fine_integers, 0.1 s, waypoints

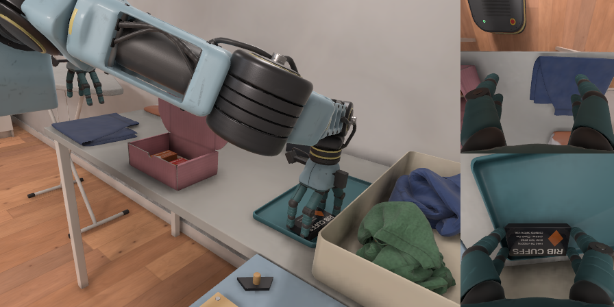R 473 -430 28, 0 0 -100, 99 -12 0, 97, tips 19 -55 131, 19 58 131, -19 57 131, -19 -57 131. L 359 329 166, 1 1 -100, 0 100 1, 112, tips 19 66 131, 19 -67 131, -19 -67 131, -19 66 131. Base. Camera -97 -676 404, 70 60 -38, 67 -74 5
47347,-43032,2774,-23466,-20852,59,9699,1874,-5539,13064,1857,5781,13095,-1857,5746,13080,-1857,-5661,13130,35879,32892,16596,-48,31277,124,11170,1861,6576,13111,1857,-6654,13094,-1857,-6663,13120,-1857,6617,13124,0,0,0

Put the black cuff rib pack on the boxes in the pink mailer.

47355,-43033,2866,-23458,-20869,60,8162,1874,-5337,13090,1857,5590,13116,-1857,5519,13108,-1857,-5358,13134,35847,32882,16613,-47,31274,122,11170,1857,6570,13090,1857,-6644,13101,-1857,-6654,13127,-1857,6654,13122,-11,22,-2
